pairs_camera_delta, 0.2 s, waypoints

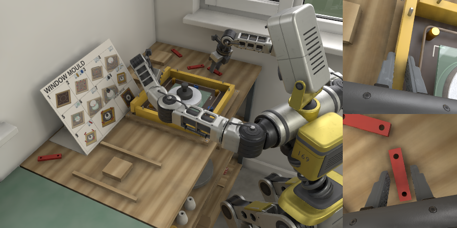R 217 -228 1779, -21 57 80, 74 -44 51, 34. L -71 -151 1628, 29 26 92, 89 28 -35, 18. Base. Camera 1773, -2 -77 -64

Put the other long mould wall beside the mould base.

R: position x=-1 y=+3 z=+2 rotation rx=+0.6 ry=+0.1 rz=+0.7 | L: position x=+6 y=+2 z=+4 rotation rx=+0.7 ry=+0.6 rz=+0.1 grip=-17
